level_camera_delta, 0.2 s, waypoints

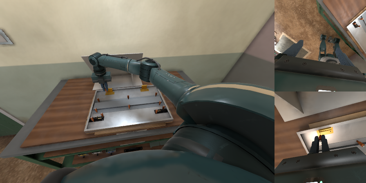R -220 411 485, 0 100 0, 99 0 15, 10. L -384 115 -4, 0 100 0, 78 0 63, 110. Base. Head -39 42. Camera 487, 0 67 74, 100 0 0

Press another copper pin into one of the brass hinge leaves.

R500501499501500500491 L499500499 B500500500 E501499
